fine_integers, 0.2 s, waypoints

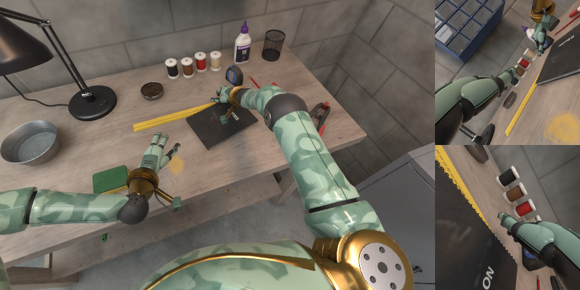R 601 -245 25, 21 -18 -96, 97 14 18, 12, tips 58 73 73, 25 94 100, 5 101 105. L 432 25 88, 47 -7 -88, -81 36 -47, 12, tips 58 -73 73, 25 -95 100, 4 -101 105. Camera 124 -25 589, 50 -18 -85, -35 -94 0
60054,-24458,2489,18931,21496,-3,1164,5776,7342,7298,2524,9432,9999,471,10100,10533,43236,2456,8846,-15205,22713,-4723,1196,5760,-7339,7295,2468,-9480,9962,446,-10111,10548

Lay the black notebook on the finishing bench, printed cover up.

60054,-24458,1489,18953,21477,-4,1150,5773,7336,7308,2528,9449,9993,468,10118,10526,43273,2503,8757,-15209,22711,-4714,1197,5821,-7399,7244,2467,-9443,9952,428,-10099,10558
